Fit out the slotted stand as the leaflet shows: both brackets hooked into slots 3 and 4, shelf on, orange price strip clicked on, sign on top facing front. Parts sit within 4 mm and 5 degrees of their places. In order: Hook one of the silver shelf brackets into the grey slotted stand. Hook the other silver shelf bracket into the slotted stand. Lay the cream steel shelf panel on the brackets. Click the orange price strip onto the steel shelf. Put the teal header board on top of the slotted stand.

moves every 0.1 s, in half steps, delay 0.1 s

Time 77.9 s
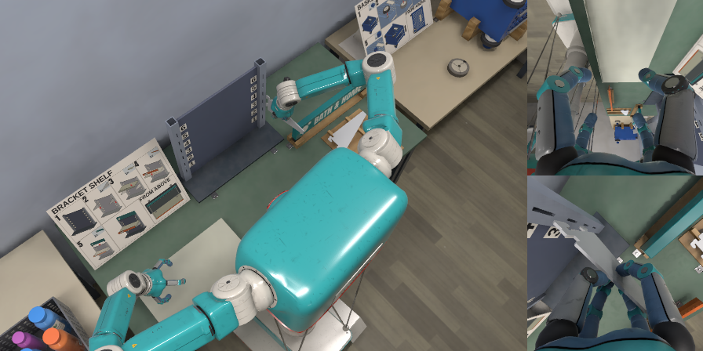C562 R517891517490595528562528427000t500497621i511500621m500504621r494500623e592817507 L434883360538587532407535514080t500547624i547500623m500453623r453500623e423794285

hold
R502496498500500498500
hold
R496496501
R491496505498500502500
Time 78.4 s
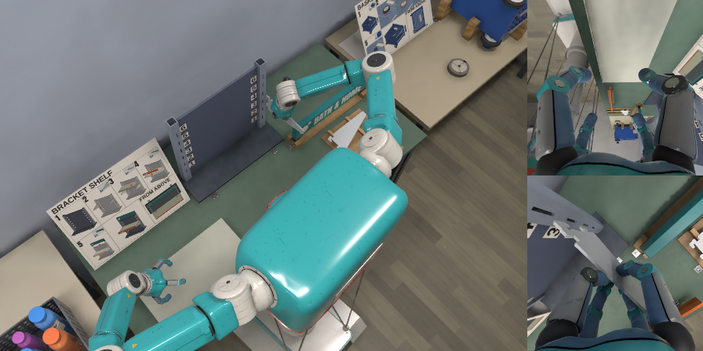C562 R518891517491596528562528427000t500497621i511500621m500504621r494500623e592817507 L434883360538587532407535514080t500547624i547500623m500453623r453500623e423794285

R489496506
R491496507
R495494503
hold
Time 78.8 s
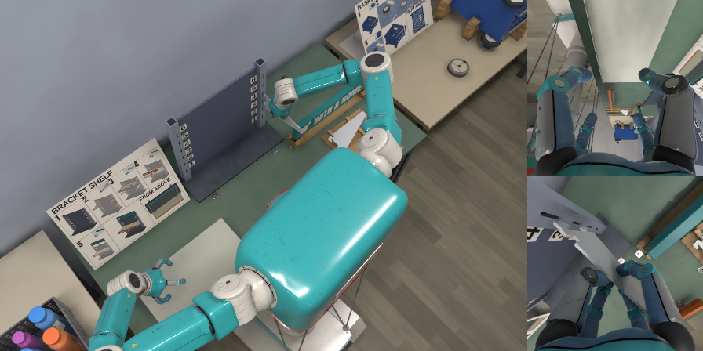C562 R515891519490596527562527426000t500497621i511500621m500504621r494500623e590817507 L434883360538587532407535514080t500547624i547500623m500453623r453500623e423794285

hold
hold
R500496500
R500496502498498500500
R497496506
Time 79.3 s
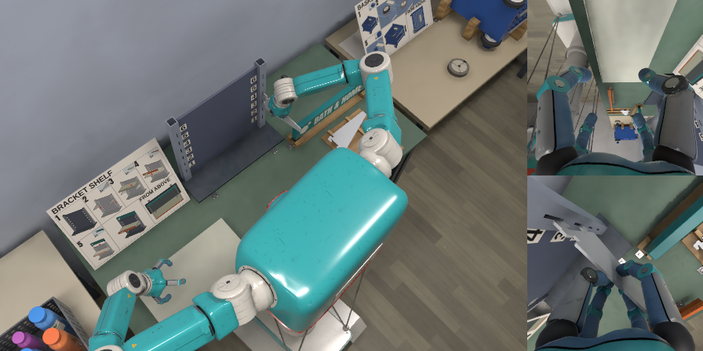C562 R515891519490596527562527426000t500497621i511500621m500504621r494500623e590817507 L434883360538587532407535514080t500547624i547500623m500453623r453500623e423794285

R495496507
R493496507
R493496507
R493496505
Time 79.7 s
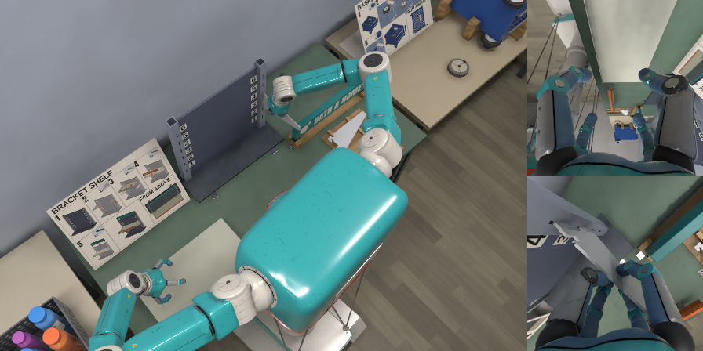C562 R514891521490596526562526426000t500497621i511500621m500504621r494500623e589817507 L434883360538587532407535514080t500547624i547500623m500453623r453500623e423794285

R495498505
R497500506
R500504502e494496501
R500508498t500527474
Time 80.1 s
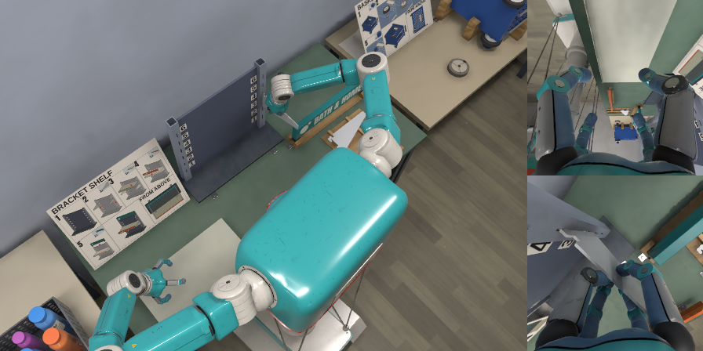C562 R513892522490596526563526427000t500497621i511500621m500504621r494500623e587818507 L434883360538587532407535514080t500547624i547500623m500453623r453500623e423794285

R500508498
R502508498
R502506500
R500504498
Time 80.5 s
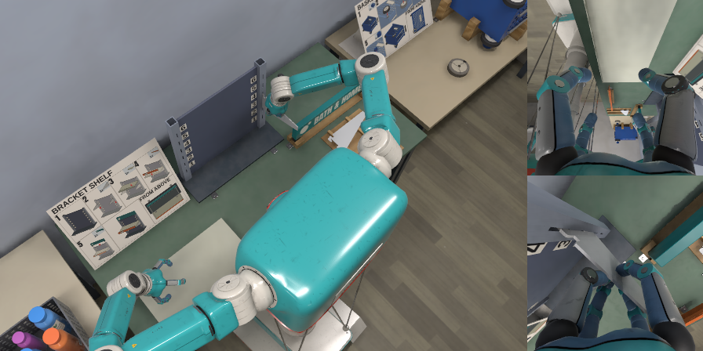C562 R513894522490596526562526427000t500497621i511500621m500504621r494500623e587818507 L434883360538587532407535514080t500547624i547500623m500453623r453500623e423794285

hold
hold
Ri463500463
Rt500527475i463500464m500463458r539500455
Rt500518484i471500476m500472472r531500470
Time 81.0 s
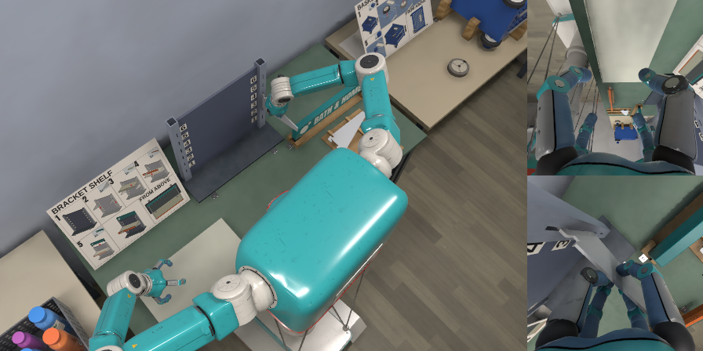C562 R513894522490596526562527426000t500497621i511500621m500504621r494500623e587818507 L434883360538587532407535514080t500547624i547500623m500453623r453500623e423794285

R498500498t500498497i492500494m500496493r507500491
Rt500483502i509500502m500516501r486500500
R498498498t500480503i512500502m500520503r484500501
R501496496t500480504i512500502m500521504
R501494496t500491501i507500501m500511502
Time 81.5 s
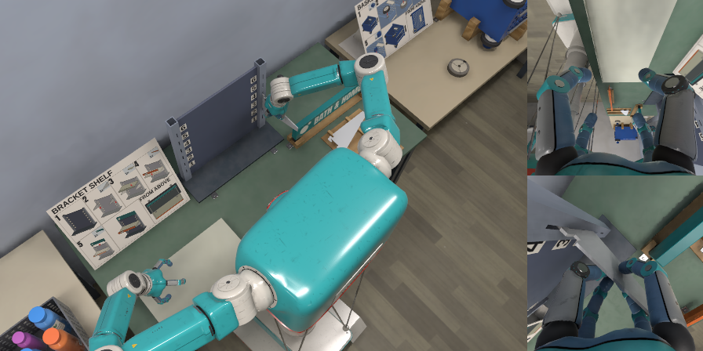C562 R512895522490596526562526427025t500480623i519500622m500518622r482500622e587819507 L434883360538587532407535514080t500547624i547500623m500453623r453500623e423794285

R501488496t500499500i502500500m500502500
R501480496t500503500i499500500
R503468494m500498500
R505456491
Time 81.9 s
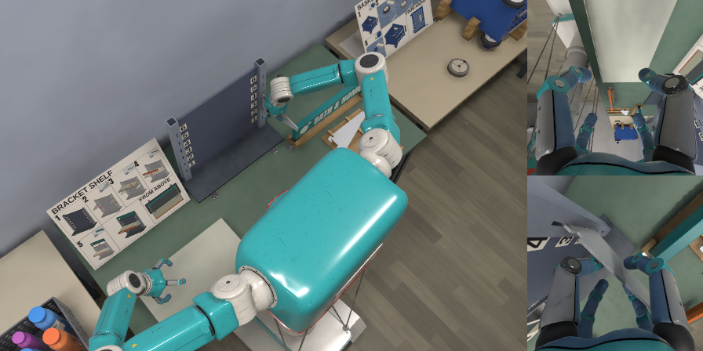C562 R512893521490596526563526427035t500476623i523500623m500524623r477500623e587818507 L434883360538587532407535514080t500547624i547500623m500453623r453500623e423794285

R513448484
R520446477
R520454477
R517464482
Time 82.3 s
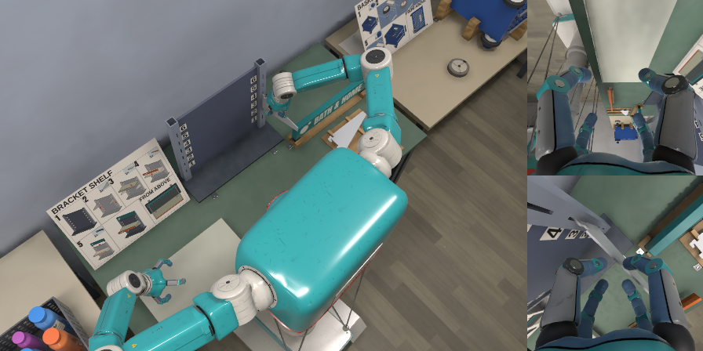C562 R515883518490596526562527427032t500477623i523500623m500523623r477500623e591812508 L434883360538587532407535514080t500547624i547500623m500453623r453500623e423794285

R510480489500500498500
hold
R500498498
hold
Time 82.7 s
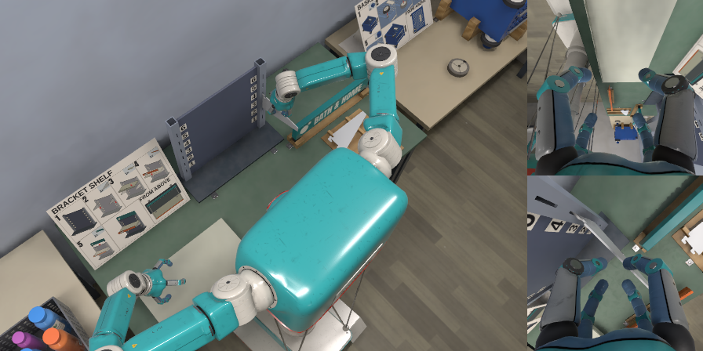C562 R517878515490596526563526427032t500477623i523500623m500523623r477500623e593810508 L434883360538587532407535514080t500547624i547500623m500453623r453500623e423794285

R504498501
R512498504498498500500t500506498i492500497m500492497r508500497
R523498507498494500500t500509496i487500495m500487495r513500495
R542500516494488497500t500506498i492500497m500491497r509500497
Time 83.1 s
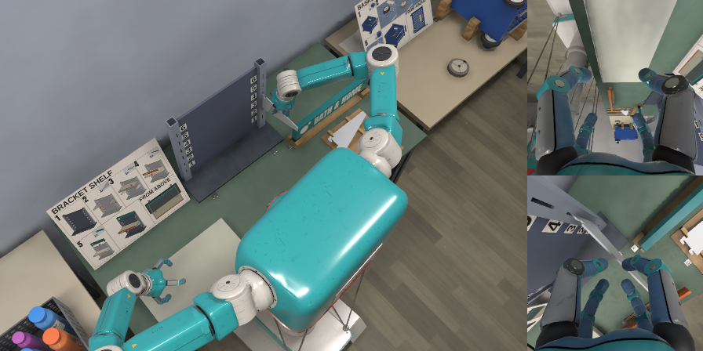C562 R518878516490596525564525427025t500481622i519500622m500519622r481500622e593809507 L434883360538587532407535514080t500547624i547500623m500453623r453500623e423794285

R563500524493482495500t500497501i504500502m500504502r496500502
R578500530491478493500t500495503
R588504531487474492500i506500503
R591512530487472492500
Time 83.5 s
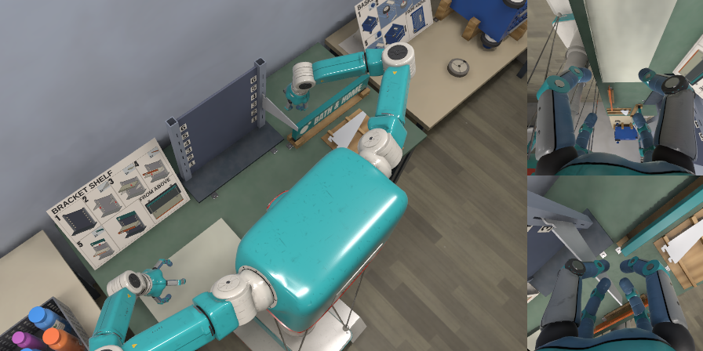C562 R532879521492598518574518436025t500480623i519500622m500518622r481500622e604805505 L434883360538587532407535514080t500547624i547500623m500453623r453500623e423794285

R590522523487472492500
R587536515487472492500
R586546509489472492500
R582552504489472492500
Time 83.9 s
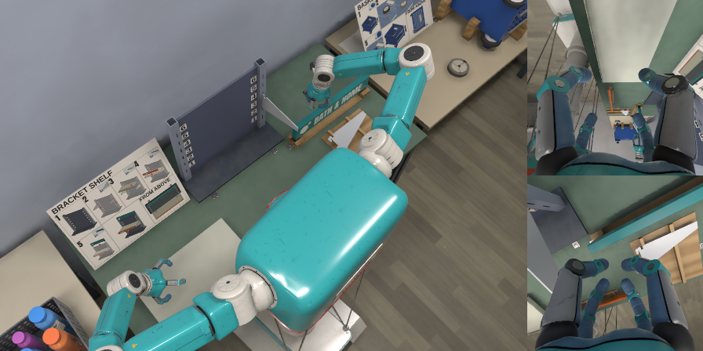C562 R554887526495600506588507454027t500480623i520500623m500520623r480500623e617801500 L434883360538587532407535514080t500547624i547500623m500453623r453500623e423794285

R583556502489472490500
R583556500489472490500
R581556500487472492500
R581558500487474492500
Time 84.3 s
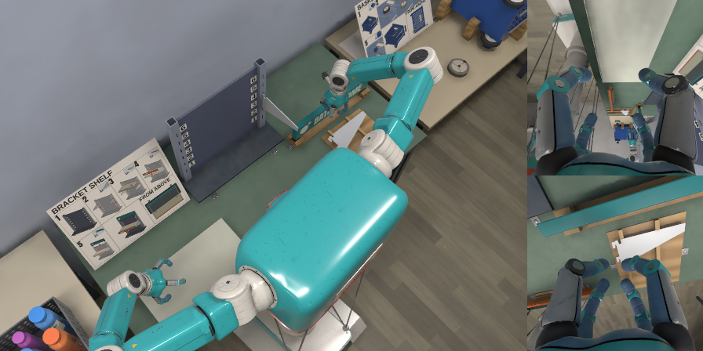C562 R569898526501600498596499471027t500480623i520500623m500520623r480500623e621802498 L434883360538587532407535514080t500547624i547500623m500453623r453500623e423794285

R577558501489474492500
R568560502491478493500e498524502
R556560504493482495500
R540556506496488497500
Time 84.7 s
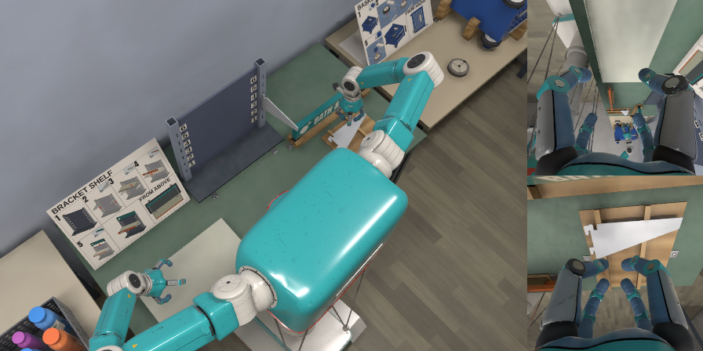C562 R585912526507599491599491488027t500480623i520500623m500520623r480500623e622807498 L434883360538587532407535514080t500547624i547500623m500453623r453500623e423794285

R525548506498494498500
R514534504
R508520503
R504508501
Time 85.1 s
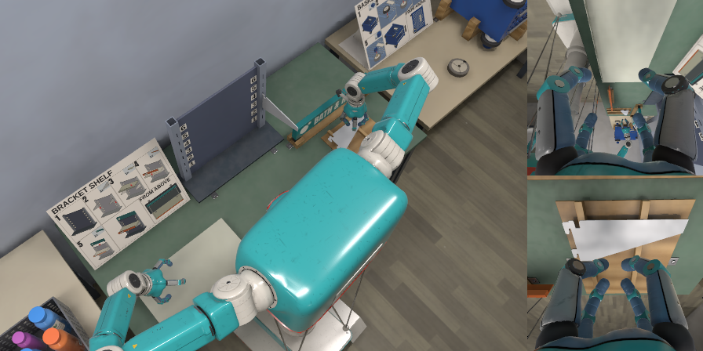C562 R590922527509599489599490492027t500480623i520500623m500520623r480500623e620814499 L434883360538587532407535514080t500547624i547500623m500453623r453500623e423794284

hold
hold
R490508511505500505500
R478518523512498512500
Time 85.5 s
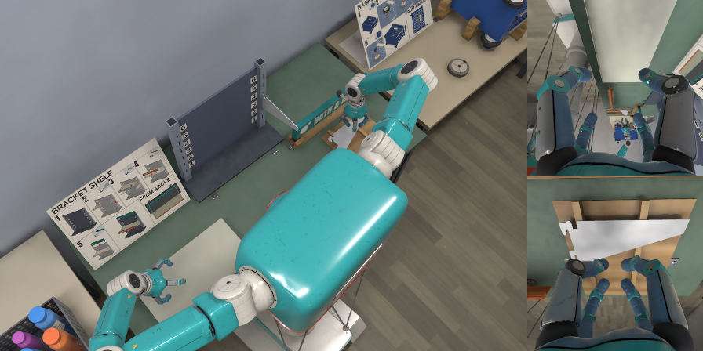C562 R590923527509599490599491492027t500480623i520500623m500520623r480500623e620815499 L434883360538587532407535514080t500547624i547500623m500453623r453500623e423794284

R467528533520498517500
R462536541523500520500
R459540542525500522500
R462538541525500522500
